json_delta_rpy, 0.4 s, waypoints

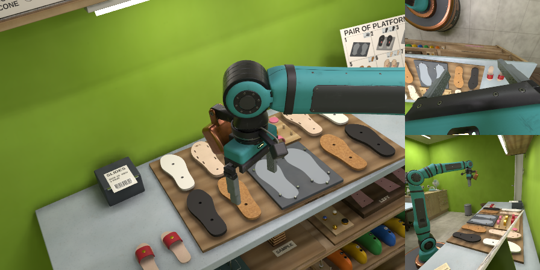R 468 366 1124, 0 0 -100, 0 100 0, 110. Camera 15 870 1746, 62 -53 -58, -71 -69 -13

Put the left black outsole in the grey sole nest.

{"arm": {"position": {"x": 7.0, "y": -0.9, "z": -10.3}, "rotation": {"roll": 0.1, "pitch": -0.1, "yaw": 0.0}, "grip": 0.65}}
